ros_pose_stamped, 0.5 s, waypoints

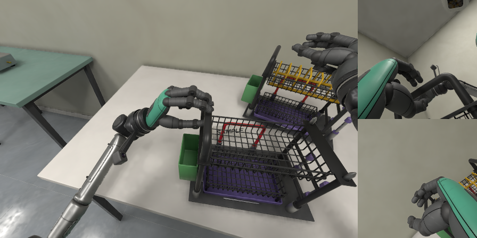R 536 -293 362, 88 48 -6, 48 -86 17, 25, tips 15 27 124, 23 67 125, 6 67 125, -10 40 66, -22 39 59. L 395 -53 272, -17 -98 -4, 2 4 -100, 32, tips 15 -23 124, 24 -70 125, 7 -71 125, -10 -41 65, -22 -39 59. Base. Head 0 34. Camera 167 0 486, 71 0 -71, 0 -100 0
right_pose: {position: {x: 0.5363, y: -0.2933, z: 0.3621}, orientation: {x: -0.686, y: -0.238, z: -0.678, w: 0.112}}
right_gripper: {position: 0.0254}
right_thumb: {thumb_x: 0.0149, thumb_y: 0.0267, thumb_z: 0.1240}
right_index: {index_x: 0.0234, index_y: 0.0670, index_z: 0.1250}
right_middle: {middle_x: 0.0065, middle_y: 0.0671, middle_z: 0.1252}
right_ring: {ring_x: -0.0097, ring_y: 0.0399, ring_z: 0.0658}
right_little: {little_x: -0.0216, little_y: 0.0389, little_z: 0.0594}
left_pose: {position: {x: 0.3948, y: -0.0533, z: 0.2720}, orientation: {x: -0.064, y: -0.719, z: 0.690, w: 0.055}}
left_gripper: {position: 0.0319}
left_thumb: {thumb_x: 0.0149, thumb_y: -0.0233, thumb_z: 0.1243}
left_index: {index_x: 0.0240, index_y: -0.0700, index_z: 0.1251}
left_middle: {middle_x: 0.0065, middle_y: -0.0705, middle_z: 0.1253}
left_ring: {ring_x: -0.0102, ring_y: -0.0406, ring_z: 0.0653}
left_little: {little_x: -0.0217, little_y: -0.0385, little_z: 0.0595}
base: {forward: 0.0000, left: 0.0000, turn_left: 0.000}
head: {pan: 0.000, tilt: 0.601}

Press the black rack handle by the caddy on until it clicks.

right_pose: {position: {x: 0.5363, y: -0.2931, z: 0.3621}, orientation: {x: -0.686, y: -0.238, z: -0.678, w: 0.112}}
right_thumb: {thumb_x: 0.0150, thumb_y: 0.0269, thumb_z: 0.1240}
right_index: {index_x: 0.0233, index_y: 0.0663, index_z: 0.1250}
right_middle: {middle_x: 0.0065, middle_y: 0.0669, middle_z: 0.1252}
right_ring: {ring_x: -0.0097, ring_y: 0.0400, ring_z: 0.0657}
right_little: {little_x: -0.0213, little_y: 0.0387, little_z: 0.0591}
left_pose: {position: {x: 0.3898, y: -0.0536, z: 0.2738}, orientation: {x: -0.068, y: -0.832, z: 0.549, w: 0.045}}
left_thumb: {thumb_x: 0.0151, thumb_y: -0.0228, thumb_z: 0.1243}
left_index: {index_x: 0.0240, index_y: -0.0699, index_z: 0.1252}
left_middle: {middle_x: 0.0065, middle_y: -0.0708, middle_z: 0.1252}
left_ring: {ring_x: -0.0105, ring_y: -0.0406, ring_z: 0.0654}
left_little: {little_x: -0.0212, little_y: -0.0386, little_z: 0.0587}
base: {forward: 0.0001, left: 0.0001, turn_left: 0.000}
head: {pan: -0.001, tilt: 0.601}
